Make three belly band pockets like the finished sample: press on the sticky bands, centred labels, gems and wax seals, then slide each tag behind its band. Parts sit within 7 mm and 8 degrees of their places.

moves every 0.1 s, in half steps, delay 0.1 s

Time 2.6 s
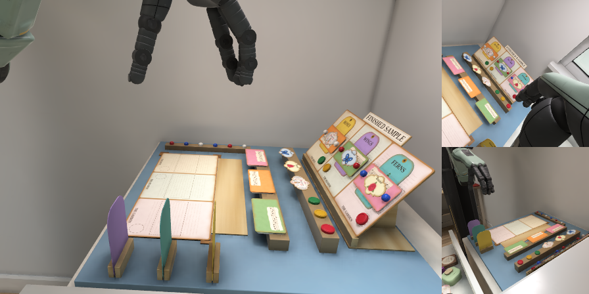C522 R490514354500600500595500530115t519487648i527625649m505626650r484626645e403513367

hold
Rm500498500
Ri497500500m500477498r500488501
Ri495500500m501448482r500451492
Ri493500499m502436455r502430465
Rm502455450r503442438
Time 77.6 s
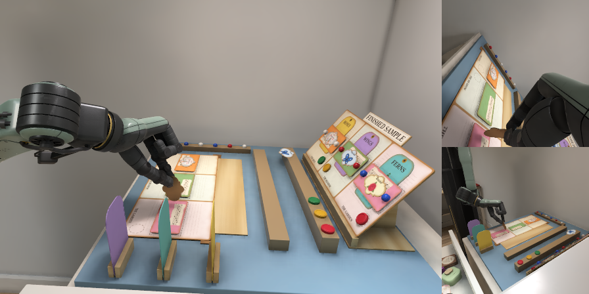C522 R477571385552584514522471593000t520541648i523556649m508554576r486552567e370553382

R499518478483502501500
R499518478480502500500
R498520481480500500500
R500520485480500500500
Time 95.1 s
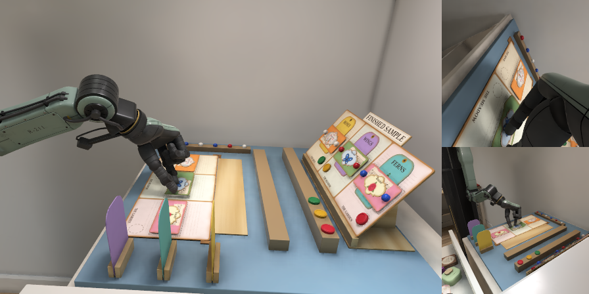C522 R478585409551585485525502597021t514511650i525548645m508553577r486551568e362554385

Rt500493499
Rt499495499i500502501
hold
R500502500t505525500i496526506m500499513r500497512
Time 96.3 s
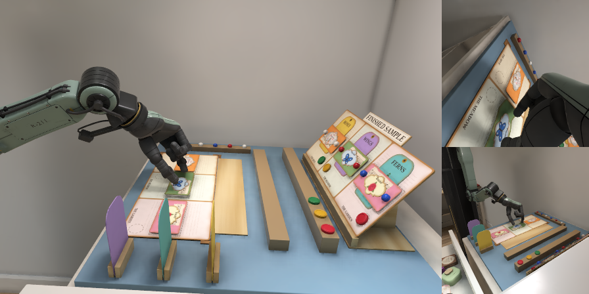C522 R478581412551584483525505597022t519528649i520587650m507552589r486548579e363554385

R500498520489498501500
R499500516489498501500
R500504509
R500510504
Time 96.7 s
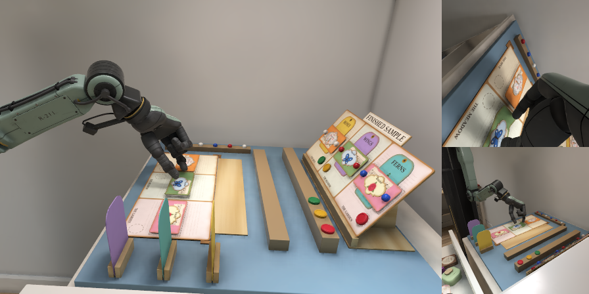C522 R477581415551583477524512596021t519528649i520585650m507552589r486548579e365554386

R500512500
R500512500
R500512500
R500512500
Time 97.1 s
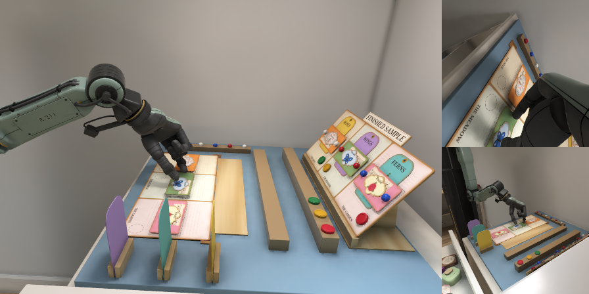C522 R478584416551583477524512596021t519528649i520585650m507552589r486548579e364554386

Ri500499500
hold
hold
hold
R499498498
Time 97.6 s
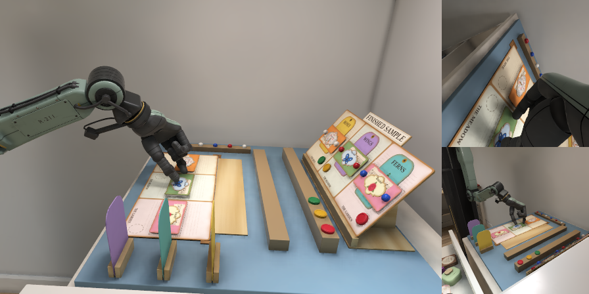C522 R478584416551583477524511596021t519528649i520584650m507552589r486548579e364554386

R499486498
R504470498i500499499
R508460503
R513466523
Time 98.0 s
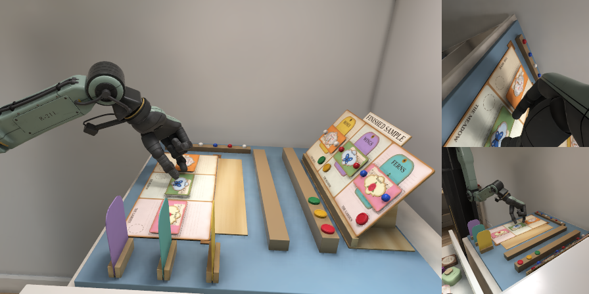C522 R478581416551583477524512596021t519528649i520584650m507552589r486548579e365554386

R514478540i500501500
R510488531
hold
hold
